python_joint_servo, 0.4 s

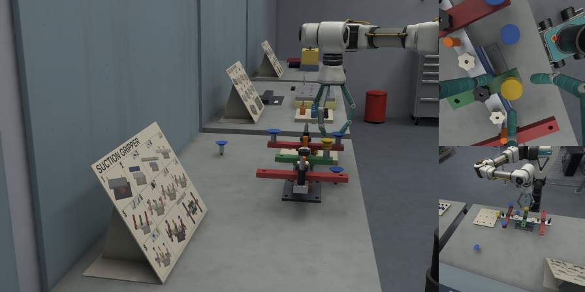R joints 87 43 -83 116 -90 94 127, 398 -91 207, 0 1 -100, -59 81 1, 63, tips 0 -38 199, 33 19 199, -33 19 199. Torso joints 446. Base. Camera 454 1519 603, 17 -95 -27, -98 -18 0
arm.servo_j([1.512, 0.746, -1.456, 2.028, -1.579, 1.649, 2.222])
arm.gripper.move(0.063)
arm.move_thumb(0.000, -0.038, 0.199)
arm.move_index(0.033, 0.019, 0.199)
arm.move_middle(-0.033, 0.019, 0.199)
torso.move(0.446)
base.move(0.000, 0.000, 0.000)

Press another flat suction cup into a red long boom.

arm.servo_j([1.435, 0.981, -1.491, 2.164, -1.658, 1.590, 1.713])
arm.gripper.move(0.064)
